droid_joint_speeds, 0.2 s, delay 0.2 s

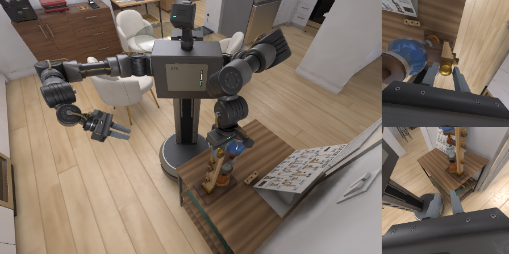R joints 110 62 -96 106 -51 48 -117, 484 -247 379, -7 80 -60, 100 8 0, 24. L joints 131 6 -123 76 -74 46 8, 576 124 403, 1 -1 -100, 54 -84 2, 38. Torso joints 715. Base. Camera 921 3 953, -64 2 -77, 1 100 2

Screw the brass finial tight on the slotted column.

[-0.01, 0.00, 0.00, 0.00, 0.01, -0.01, 0.00, 0.78, -0.01, -0.01, -0.02, -0.02, 0.00, 0.02, 2.00, 0.66, 0.004, 0.000, 0.000, 0.00]
